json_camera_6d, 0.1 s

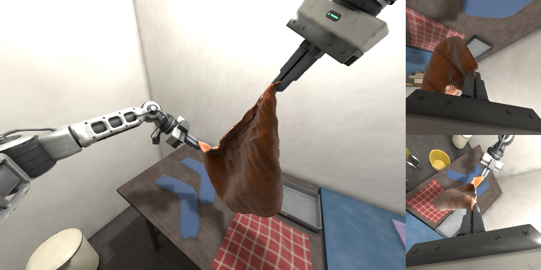R 158 -105 275, -36 57 74, -44 -80 40, 3. L -20 42 525, 73 56 40, 10 -66 75, 3. Base. Head 12 28. Camera 1385, 0 -88 -47
{"right": {"position": [0.158, -0.105, 0.275], "rotation": [-0.820, 0.182, -0.543, -0.444, -0.801, 0.403], "gripper": 0.003}, "left": {"position": [-0.020, 0.042, 0.525], "rotation": [-0.681, 0.500, 0.534, 0.100, -0.659, 0.745], "gripper": 0.003}, "base": [0.000, 0.000, 0.000], "head": [0.211, 0.490]}

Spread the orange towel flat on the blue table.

{"right": {"position": [0.170, -0.096, 0.272], "rotation": [-0.868, 0.160, -0.471, -0.387, -0.811, 0.438], "gripper": 0.000}, "left": {"position": [-0.034, 0.034, 0.513], "rotation": [-0.734, 0.428, 0.527, 0.093, -0.705, 0.703], "gripper": 0.005}, "base": [0.000, 0.000, 0.000], "head": [0.211, 0.491]}
